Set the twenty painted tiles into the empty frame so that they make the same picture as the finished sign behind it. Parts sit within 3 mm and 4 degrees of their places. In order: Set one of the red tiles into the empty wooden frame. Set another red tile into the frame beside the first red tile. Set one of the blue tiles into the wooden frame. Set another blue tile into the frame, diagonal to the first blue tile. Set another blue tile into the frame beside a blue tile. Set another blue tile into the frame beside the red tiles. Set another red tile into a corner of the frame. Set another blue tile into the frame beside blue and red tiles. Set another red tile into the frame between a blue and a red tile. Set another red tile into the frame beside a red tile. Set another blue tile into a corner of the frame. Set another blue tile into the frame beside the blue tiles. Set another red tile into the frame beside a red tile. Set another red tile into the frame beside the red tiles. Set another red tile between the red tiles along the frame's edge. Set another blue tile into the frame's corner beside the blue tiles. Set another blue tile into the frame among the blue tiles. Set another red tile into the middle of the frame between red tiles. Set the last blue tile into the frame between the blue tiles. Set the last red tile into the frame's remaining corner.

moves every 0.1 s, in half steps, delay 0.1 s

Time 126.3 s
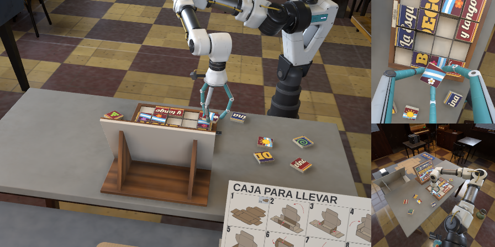C533 R538717606500600500548500588056t500469698i531517699m469517699e510623688

R443498519500602500500e505480524
R444498517500602500500t500506499m519494496e505480519
R446504518500602500500e505482515
R447512516500600500500t500505499e505486512
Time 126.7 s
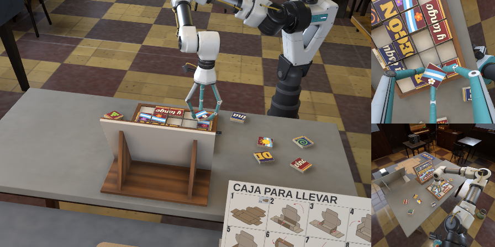C533 R529717609500600500589500546056t500469698i531518699m469518699e511619693

R452518516500590500500i480494495m520495496
R460522514499574502500
R473518510499552502500i480495495
R484512507499532502500
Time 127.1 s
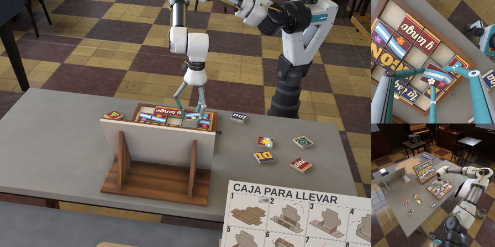C533 R521721611500600500600500498056t500469698i531518699m469518699e512616695

hold
R498502503500506500500
hold
R502498501
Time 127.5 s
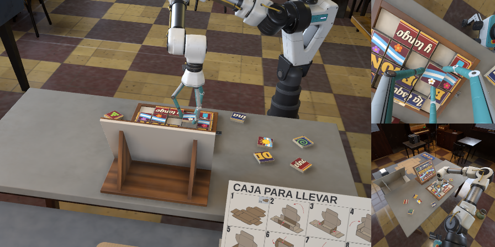C533 R519722611500600500599500487056t500469698i531518699m469518699e512615695

R502496501t500504500
hold
R501498503
R499510502t500504499
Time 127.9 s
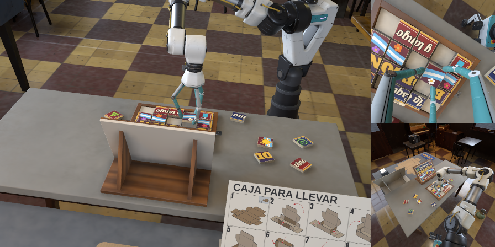C533 R519722611500600500599500488056t500469699i531518699m469518699e512615694

R499522502t500503499i485497497m515497497
R500524500t500501500i495499499m505499499
R500516500t500499500i501500500m499500500
Ri501501500m499501500
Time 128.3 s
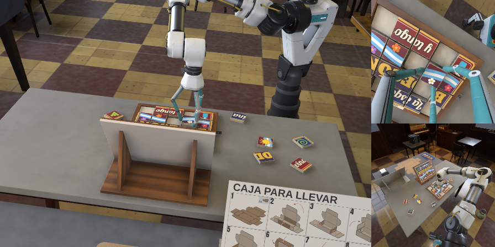C533 R519726611500600500599500488058t500468699i532518699m468518699e512616693

Rt500498500i501501500m499501500
Rt500497500i501501500m498501500
Rt500492500i504503500m496503500
Rt500492500
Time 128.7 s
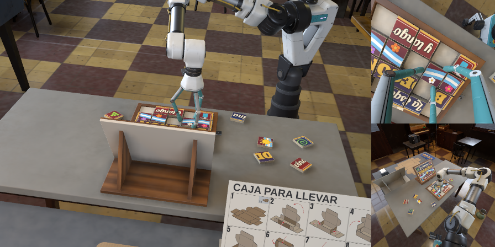C533 R519726611500600500599500488062t500465699i534519699m466519699e512617693

Ri502501500m498501500
hold
Rt500499501
R503492502
R504482500
R517470494500496500500
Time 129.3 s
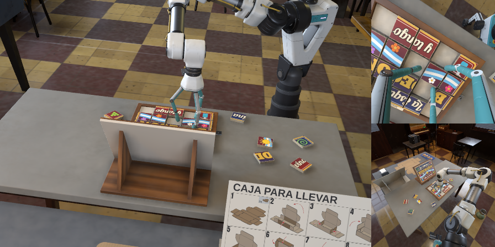C533 R519726611500600500599500488072t500458700i536521699m463521699e512617693

R539460481500490500500e496508486
R569456463500482500500
R601460444500474500500
R625468430500466500500
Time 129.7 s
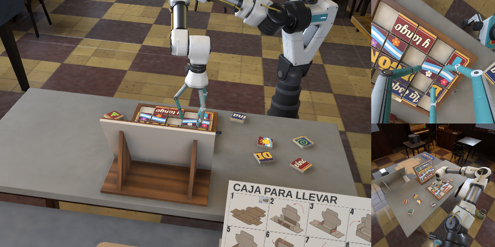C533 R524721608500600500600500492072t500458700i536521699m463521699e512617691

R641480421500462500500
R648490418500460500500e501582381
R649496419500460500500
R650496417498460499500
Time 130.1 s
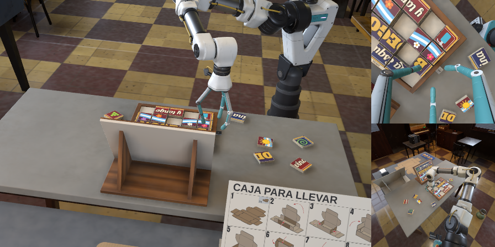C533 R545717595499600500599501513072t500458700i536521699m463521699e512624676

R650496417498460499500
R649496419498462499500
R649498419500462500500
R652498418500462500500
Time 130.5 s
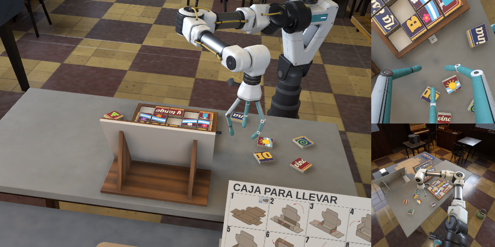C533 R570717581500600500593500535072t500458700i536521699m463521699e517646652

R654500419500460500500
R651508420498460499500e628582380
R647518423497460501500e621542396
R632526430497464501500e610522415
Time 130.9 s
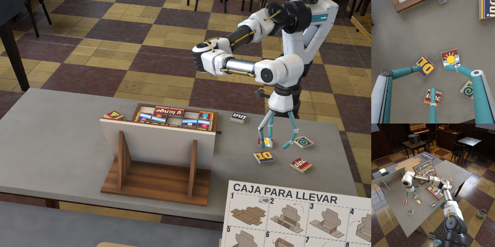C533 R594718567500600501583499555072t500458700i536521699m463521699e536668629

R609528442497470501500e591514437
R577526461497480501500
R544518479498488499500
R521510491
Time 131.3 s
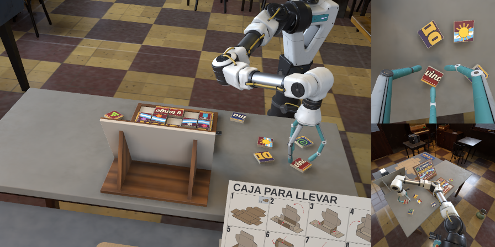C533 R614723556499600501572500569072t500458700i536521699m463521699e552671617

R505504498498498499500
R502500501
hold
hold
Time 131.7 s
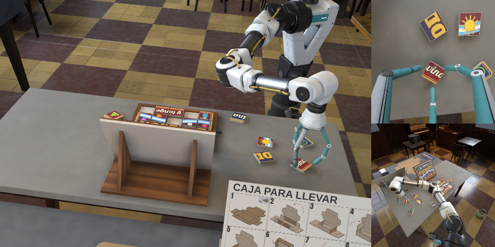C533 R616725555500600500570500571072t500458700i536521699m463521699e554672616

R502514504500504500500
R503530506500506500500t500503500i498499501m502499501
R503534506t500509500i493496501m507496501
R503524506t500511500i490495500m510494500
R502510504t500505499i494497499m506497499
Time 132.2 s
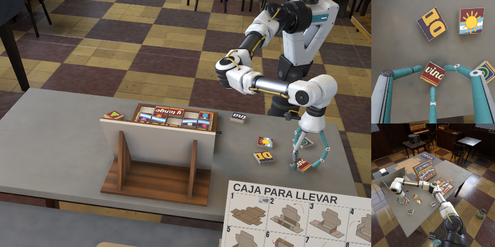C533 R617729555500600500572500570066t500461700i534520700m465520700e554674616

R501504503t500507498i488494497m512494497
Rt500512496i482491495m518491495
Rt500512497m518491496
Ri482491496
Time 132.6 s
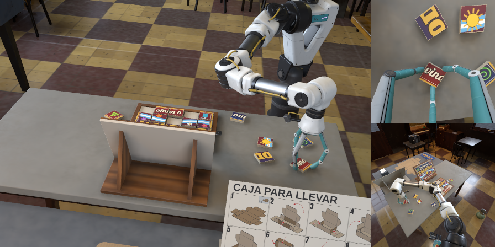C533 R617730555500600500572500569057t500467699i531517699m468517699e554674617

Rt500509498
R501494503i482492496m518492496
R501478503m518493496
R496460507499498502500
R489444512500492500500
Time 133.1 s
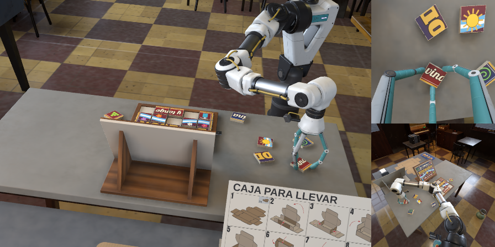C533 R617729555500600500572500569055t500469698i531517699m468517699e554674617

R467438530500478500500
R438442548500458500500
R409454570500438500500
R386470587500422500500
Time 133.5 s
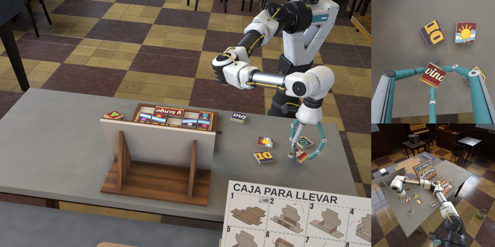C533 R612721559500600500564500577055t500469698i531517699m468517699e549670619

R373484598500414500500t500508499i481493496m519493496
R368492602502410501500
R366494603502408501500
R366496603502406501500
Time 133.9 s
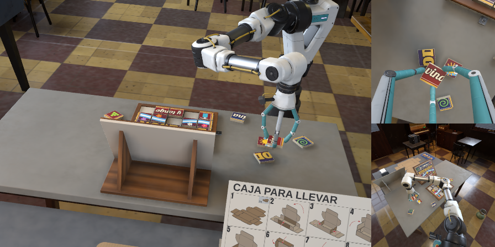C533 R592717573500600499523501597055t500469698i531517699m468517699e529661635

R366496606502406501500
R366494606502406501500e437358660
R367494604502408501500e458368660
R366494603501408498500i480494496m520494496e475390658
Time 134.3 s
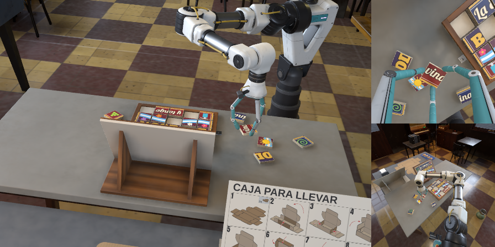C533 R569717590499600500470500595055t500469698i531517699m468517699e514640660

R363496604501408498500e487414653
R363498604501406498500
R366504603500406500500
R369512601502408501500
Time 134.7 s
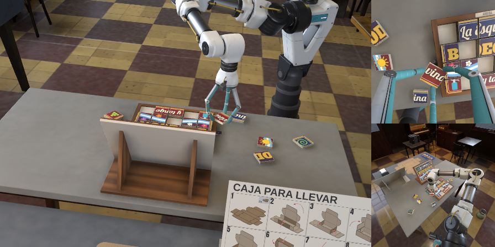C533 R546717607500600500426500567056t500469698i531518699m469517699e510623687

R383518592502418501500
R404522576502432501500e505506584
R433520554500452500500
R462514531500470500500
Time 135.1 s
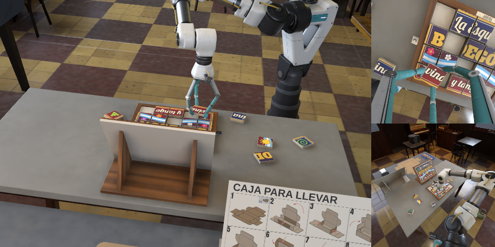C533 R526720622500600500403500525056t500469698i531518699m469518699e511619706

R482506515
R494502506
Ri479493495m521494495
hold
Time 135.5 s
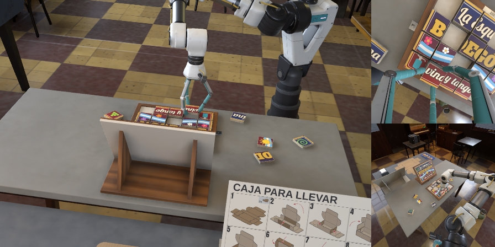C533 R521722626500600500401500512056t500469698i531518699m469518699e512620711

hold
Rt500506499i480494496m520494496
hold
hold
R503498499i479494495m521494495
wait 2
Rm520495496
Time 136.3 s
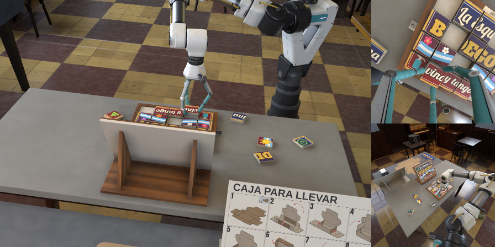C533 R521722626500600500401500512056t500469698i531518699m469518699e512620711

R503496502
hold
R503498502
R503506502t500505499i479495495
R505514503t500504499i484496497m515496497
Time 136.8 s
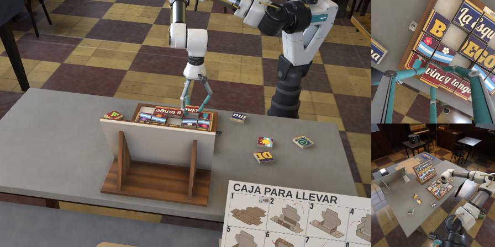C533 R521722626500600500401500513056t500470698i531518699m469518699e512620710

R505514503t500501500i495498499m505499499
R503510502t500499500i501500500m500501500
Rt500499500m499501500
Rt500498500i501501500m499501500
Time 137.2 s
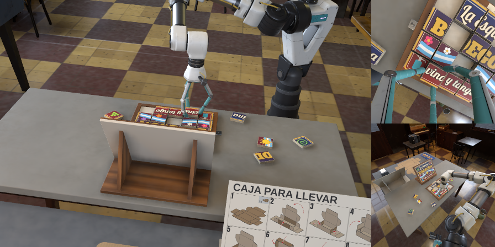C533 R522725626500600500401500512059t500468698i533519699m467519699e511621710

Rt500497500i501501500m498501500
Rt500491500i505503500m495503500
R502498501t500491501i504502500m496502500
Rm498501500
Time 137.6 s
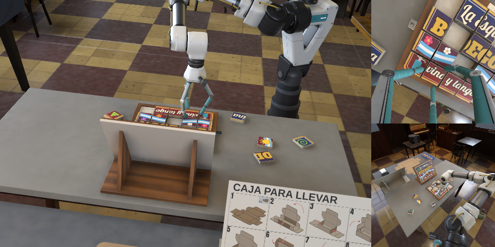C533 R522725626500600500401500512068t500462698i536520699m464521699e511621710

hold
hold
R504488500
R510478499500498500500
R530468492500494500500
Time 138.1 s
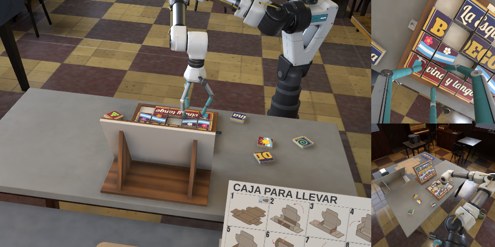C533 R522724626500600500401500512072t500458699i537521699m463522699e511621710

R556464483500490500500
R592464472500484500500
R621468461500478500500e490510432
R642478452500474500500e486526407
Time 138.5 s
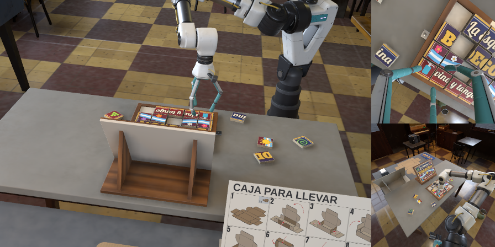C533 R532719622500600500400500506072t500458699i537521699m463522699e511620707

R653488449500472500500e488536387
R659494447500470500500e492552369
R660496448500470500500
R661496447500470500500
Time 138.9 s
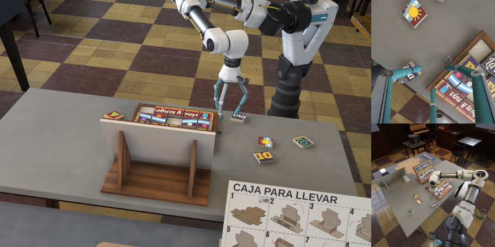C533 R557717614500600500401500490072t500458699i537521699m463522699e509624690

R660498448498472499500
R660498448498472499500
R660498448498472499500
R662500449500472500500
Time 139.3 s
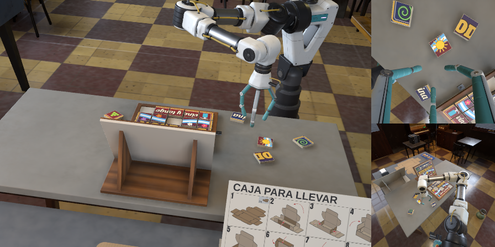C533 R583717605500600500404500473072t500458699i537521699m463522699e512639663

R662504449500470500500
R659512450500472500500e612604359
R651522452498472499500
R627528462498476499500
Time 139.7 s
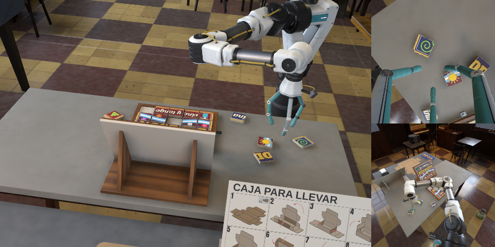C533 R609719595500600501409500458072t500458699i537521699m463522699e528660636

R599530471498482499500
R563524483498488499500
R534516492
hold
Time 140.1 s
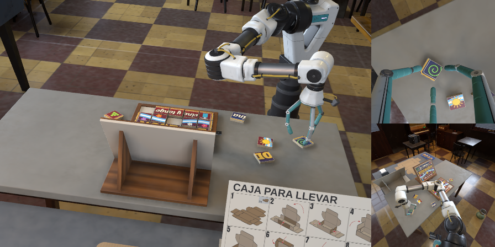C533 R625724590500600500414500449072t500458699i537521699m463522699e544669622

hold
hold
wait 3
R500498504
hold
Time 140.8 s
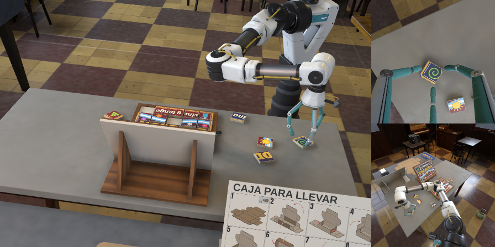C533 R626725590500600500414500448072t500458699i537521699m463522699e545670622

hold
hold
R502500505500502500500
R503504506500504500500
R505516507
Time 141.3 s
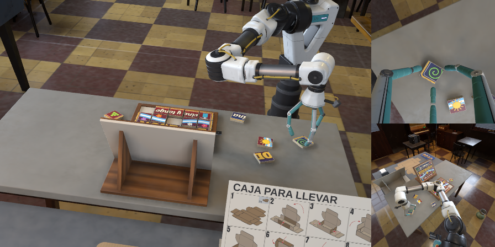C533 R625725590500600500414500448072t500458699i537521699m463522699e544670622

R503528506t500503500i498499500m502499500
R502528504t500508500i493496500m507496500
R501522503t500511500i490494500m510494500
Rt500503500i495498500m504497500
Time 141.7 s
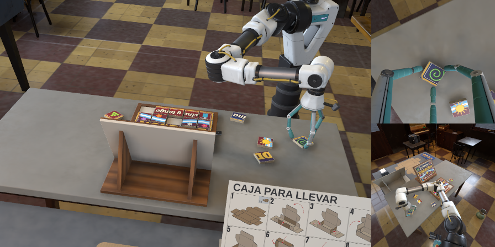C533 R626729591500600500414500450066t500462699i534520699m465520699e544671622

Rt500505498i491496498m509495498
Rt500510497i484492496m516492496
Rt500512497i482491496m518491496
Ri483492496
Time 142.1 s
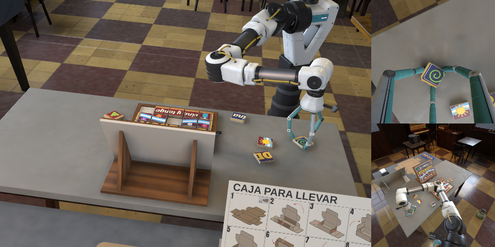C533 R626730591500600500414500450057t500467698i531517699m468517699e544671623

Rt500510498
R501494503
R501480503i482492496m517493496
R496462502500504500500
R486444501500512500500
